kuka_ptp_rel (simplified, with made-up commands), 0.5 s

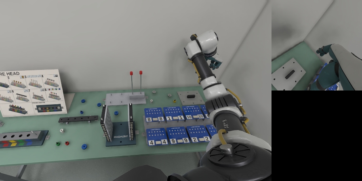R joints 34 52 73 7 -102 71, 405 -692 278, 1 0 -100, -11 -99 0, 96, tips 15 -12 123, 24 106 124, 7 106 125, -10 40 66, -21 39 60. Torso joints 413. Base. Head -28 45. Camera 67 -48 713, 62 -33 -71, -47 -88 0

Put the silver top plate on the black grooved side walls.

PTP_REL {A1 0.04, A2 -0.03, A3 -0.06, A4 -0.04, A5 0.02, A6 -0.03}
SET_base({forward -3.8, left -29.7, turn_left 0.78})
